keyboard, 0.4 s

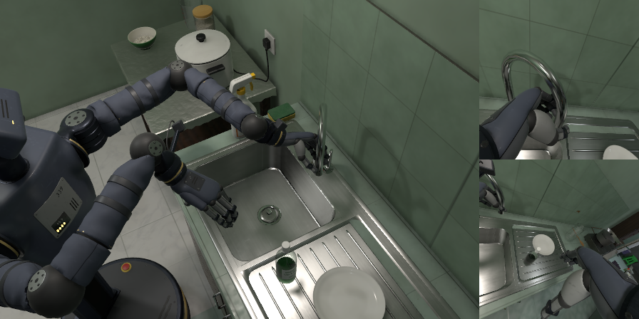R -142 839 554, 0 100 0, 94 0 -33, 96, tips 15 -12 123, 21 106 124, 4 106 125, -13 107 122, -28 104 102. L 146 972 773, 48 67 -56, -76 0 -65, 27, tips 15 -25 124, 21 -67 126, 4 -66 125, -13 -67 122, -28 -71 110. Camera 1390, -7 77 64, 100 9 0

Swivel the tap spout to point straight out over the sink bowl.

L> x12 thumb 0 -5 0 index 0 7 0 middle 0 0 -1 ring 0 6 0 little 1 8 0
